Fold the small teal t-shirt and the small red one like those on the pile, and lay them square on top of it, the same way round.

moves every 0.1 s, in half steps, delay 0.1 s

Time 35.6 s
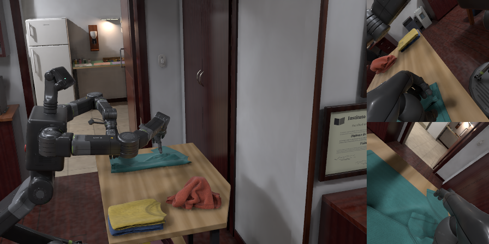C517 R462691742505600501474500596096t515464606i521630607m504630608r487631605l470624585e435650649 L401691723500600500473500596030t515476624i521431626m504431625r488431622l472428609e363639817

R490500487500532498500 L524498531
R490500487500532498500 L524498533
R490502487500532498500 L524498535
R490502487500534500500 L526498535
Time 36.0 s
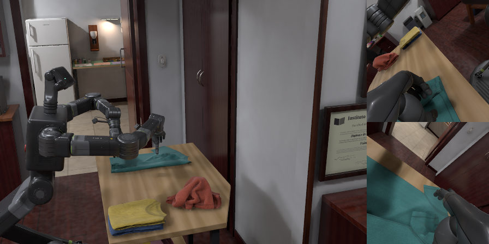C517 R460692740507600499496501600096t515464606i521630607m504630608r487631605l470623586e436649641 L406691730500600500473500596030t515476624i521431626m504431625r488431622l472428609e359640818

R490502487500534500500 L526498533
R490500487500534498500e500482480 L526498533
R490500487500534498500e500482484 L526498533
R490500487500534498500e501486488 L524498533
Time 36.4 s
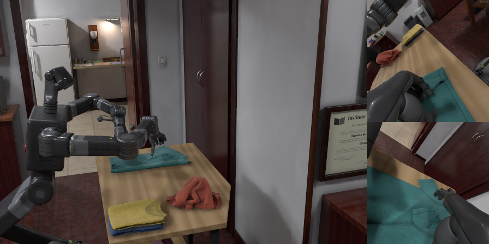C517 R458693737507600498520501598096t515464606i521630607m504630608r487631605l470623585e437645637 L412691738500600500473500596030t515476624i521431626m504431625r488431622l472428609e357641819

R490504487500532498500e501492492 L524500533
R492502487500532498500 L526500531
R492502487500534498500 L527498527
R490504487498534498500 L525502523
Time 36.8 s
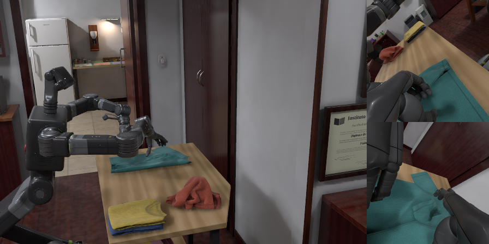C517 R457693735508600496543500590096t515464606i521630607m504630608r488631605l470624585e437644635 L417691745500600500473500596030t515476624i521431626m504431625r488431622l472428609e356642820

R489506489498534498500 L528504520
R491506491496534498500 L528506516
R491508491496534498500 L527506513e515498494
R491508491496532498500 L527506513
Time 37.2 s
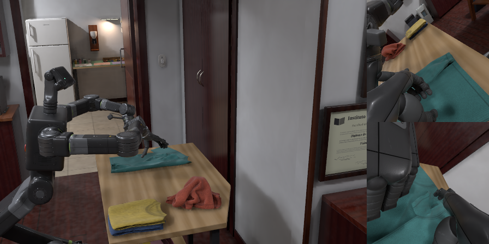C517 R455695733508599492564500577096t515464606i521630607m504630608r488631605l470624585e437644638 L423692749500600499473500596030t515476624i521431626m504431625r488431622l472428609e358642819

R491508489498532498500 L529506514
R491508489498532498500e499496522 L527506511
R491508491496534498500 L527506511
R491508491497534496500 L527506513
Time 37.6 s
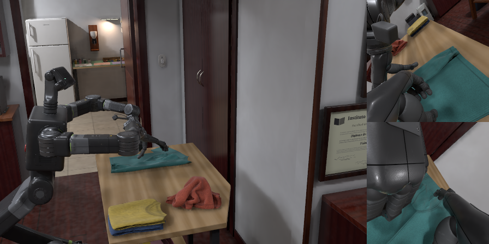C517 R454697731508599489580500559096t515464606i521630607m504630608r488631605l470624585e437644642 L429694752500600500473500596030t515476624i521431626m504431625r488431622l472428609e361643818

R493508491497532496500 L527508513
R491510491496532498500 L527508511
R493510491496532498500 L523508509
R493512491496530498500 L521510509
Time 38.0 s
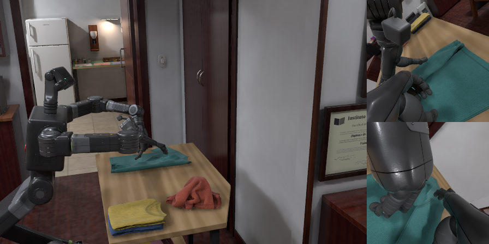C517 R452700729507599485592499538096t515464606i521630607m504630608r488631605l470624585e436645648 L435696755500600500473500596030t515476624i521431626m504431625r488431622l472428609e364645816

R495514493498520498500 L515512506
R497516496 L510514503
R497518496500502500500 L504518500
R496518498 L500520498
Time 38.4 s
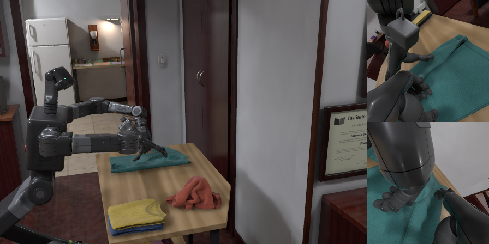C517 R451703728506598483596499527096t515464606i521630607m504630608r488631605l470624585e435648650 L438699757500600500473500596030t515476624i521431626m504431625r488431622l472428609e366647815

R498514498 L498512498
L498504498
hold
hold
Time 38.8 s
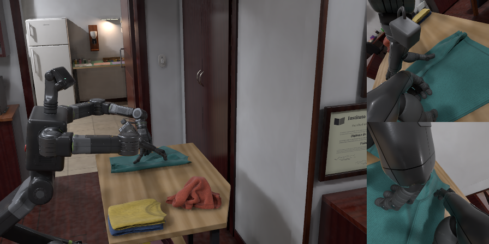C517 R451706728506598483596499527096t515464606i521630607m504630608r488631605l470624585e435649651 L438702757500600500473500596030t515476624i521431626m504431625r488431622l472428609e366648815

R498500498e500494502 L498502498
R498504498 L498506498
R498508498 L498510498
R498508498 L498510498
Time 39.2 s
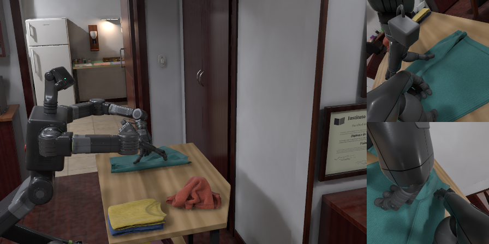C517 R451707728506598483596499527096t515464606i521630607m504630608r488631605l470624585e435649651 L438703757500600500473500596030t515476624i521431626m504431625r488431622l472428609e366648815

R498508498 L498508498e502498498
R500506500 L498508498
hold
R498500498 Lt500499500
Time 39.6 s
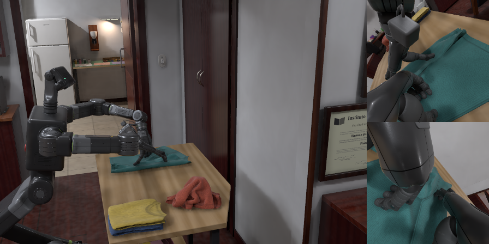C517 R451708728506598483596499527096t515464606i521630607m504630608r488631605l470624585e435650651 L438705757500600500473500596030t515476624i521431625m504431625r488431622l472428609e366648815

hold
hold
R500498498
hold
hold
R500498498
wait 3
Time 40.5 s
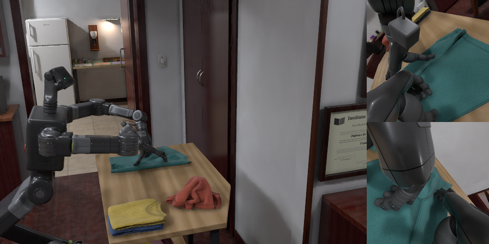C517 R451709728506598483596499527096t515464606i521630607m504630608r488631605l470624585e435650651 L438705757500600500473501596030t515476624i521431625m504431625r488431622l472428609e366648815

R501498492
R503498488 Lt500498500
R504498484 Lm501500500
R502498484
R502498484
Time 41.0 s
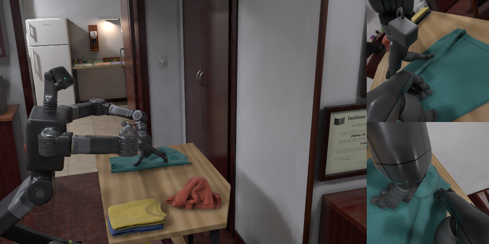C517 R452709726506598483596499527096t515464606i521630607m504630608r488631605l470624585e435650648 L438705757500600500473501596029t515475624i521431625m504431625r488431622l472428609e366648815

R502498484
R502498484
R502498484 Lt501500500m499500500
R502498486 Li501499499
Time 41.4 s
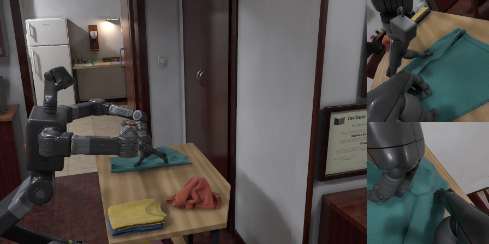C517 R453709723506598483596499527096t515464606i521630607m504630608r488631605l470624584e436650645 L438705757500600500473500596028t515475624i521431625m505431625r488431622l472428609e366648815

R504498486
R504498484
R502498484
Li499500501
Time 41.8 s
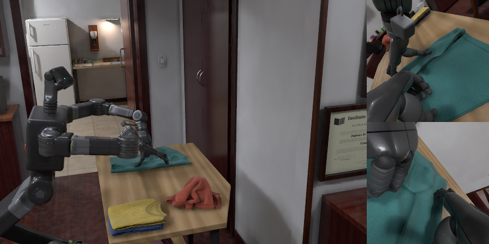C517 R454709720506598483596499527096t515464606i521630607m504630608r488631605l470624584e436650643 L438705757500600500473500596029t515475624i522431624m504431625r488431622l472428609e366648815

R498498496
hold
Lt500501500m500499501
R500498498
R500492500
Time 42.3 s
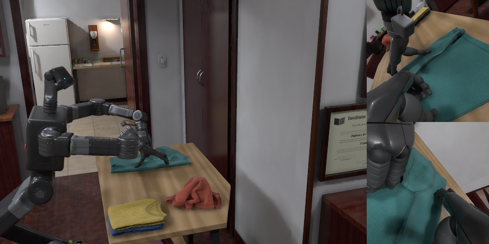C517 R454709719506598483596499527096t515464606i521630607m504630608r488631605l470624585e436650642 L438705757500600500473500596029t515475624i521431625m504431625r488431622l472428609e366648815

R500484504
R497478510
R496480518
R497484528
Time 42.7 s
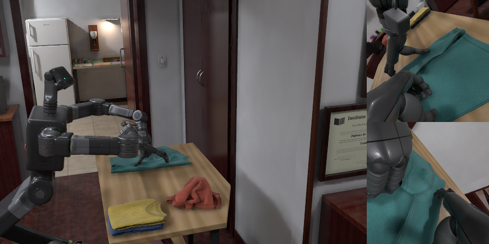C517 R453705722506598483596499527096t515464606i521630607m504630608r488631605l470624584e436648644 L438705757500600500473500596029t515475624i521431625m504432625r488431622l472428609e366648815

R496490536e497492538
R496500532e496496534
R498512518
R502516504
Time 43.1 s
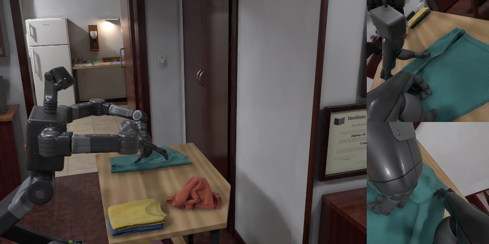C517 R453706728506598483596499527096t515464606i521630607m504630608r488631605l470624584e435648651 L438705757500600499473501596029t515475624i521431625m504431625r488431622l472428609e366648815

R500516500
R500512500
R500510500 Lm500498501
R500506498
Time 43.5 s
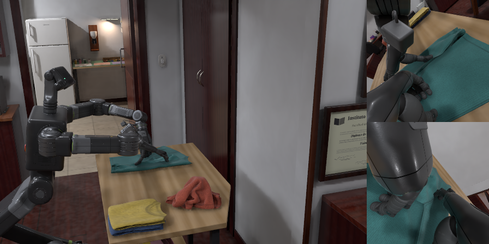C517 R453709728506598483596499527096t515464606i521630607m504630608r488631605l470624584e435650651 L438705757500600500473501596029t515475624i521431625m504432625r488431622l472428609e366648815

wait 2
R498500498t500500501
Lt500501501
Ri500500499 Lm501498500
hold
Lm500498500
R501500494
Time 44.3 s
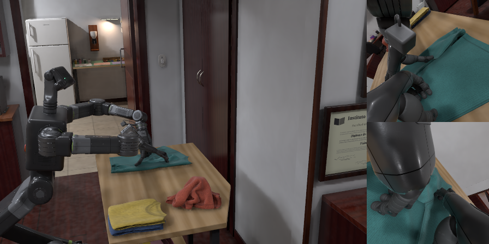C517 R453709728505598483596499527096t515464606i521630606m504630608r488631605l470624584e435650651 L438705757500600500473500596029t515475625i521431625m505430625r488431622l472428609e366648815

R501498488i500500501
R504498482t499500500 Li501500501
R504500482 Lt501501500
R504500484
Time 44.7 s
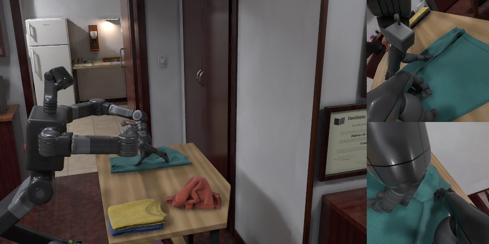C517 R454709726506598483596499527096t515463606i521630607m504630608r488631605l470624584e435650649 L438705757500600500473500596029t515475625i521431626m504430625r488431622l472428609e366648815

R502500484i500499500
R502498484 Li500499500m500500501
R502498484 Lt500501499
R502498482 Lm500501500
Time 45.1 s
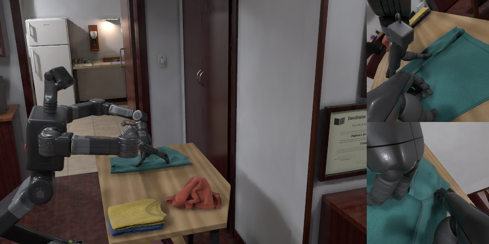C517 R455709723506598483596499527096t515463606i521630607m504630608r488631605l470624584e436650646 L438705757500600499473501596029t515475625i521432626m504430626r488431622l472428609e366648815

R504500484 Li500499500
R504500484 Li499499499
R502498484
R502498484
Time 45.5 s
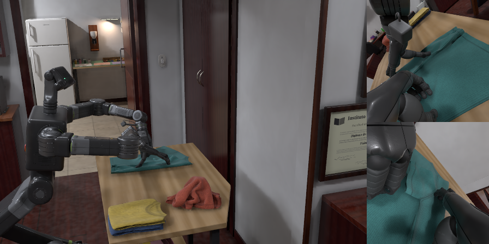C517 R455709720506598483596499527096t515463606i521630607m504630608r488631605l470624584e436650643 L438705757500600499473501596030t515476624i521431625m504431625r488431622l472428609e366648815

R504498484e501492488 Lt500499500i500501500m500501500r500503500l500504500
R501500488 Lt500494499i500504499m500502499r500505500l500506500
Rt499501500 Lt501488498i500507499m500504499
Lt501487497i500507499
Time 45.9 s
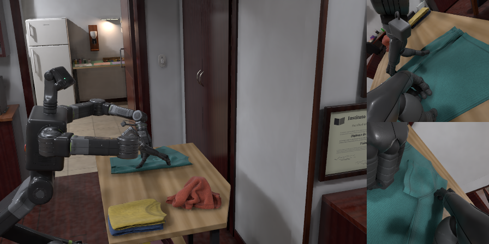C517 R456709718506598483596499527096t515463606i521630607m504630608r488631605l470624584e436649641 L438705757500600499473501596023t515471623i521434624m504432624r488435622l472433609e366648815

Lt501492499r500502500l500502500
Lt500499500i500503500m500502500r500503500l500503500
Lt499504501i500501500r500503500l500503500
Lt499505501r500503500l500503500
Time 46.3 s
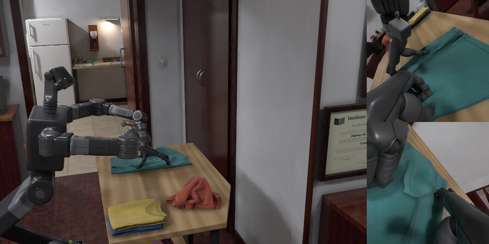C517 R456709718506598483596499527096t515464606i521630607m504630608r488631605l470624584e436649641 L438705757500600499473501596014t516465622i521437624m504435624r488438622l472436609e366648815

Lt499505502m500501501
Li500500501
Rt500500501 Lt500503501
Lm500501500r500501500l500501500
Lt500501500i500501500m500502500r500502500l500502500
R500494498 L498496502
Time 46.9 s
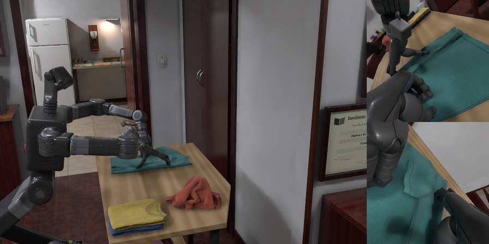C517 R456709718506598483596499527096t515464606i521630607m504630608r488631605l470624584e436649641 L438705757500600499473501596019t515470624i521437625m504435625r488440622l472439609e366648815

R500488500 L498486502
R500484500 L500478500
R500482502 L500472498
R500480502 L498472498t500505501i500494500m500494500r500491499l500491500
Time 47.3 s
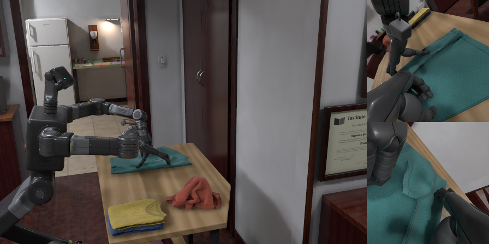C517 R456707719506598483596499527096t515464607i521630607m504630608r488631605l470624584e436648641 L438702757500600500473500596018t515470624i521437625m504437625r488442622l472440609e366647815

R500480502 L498472500
R500486500 L498478500r500491500l500490500
Lt500502500
hold
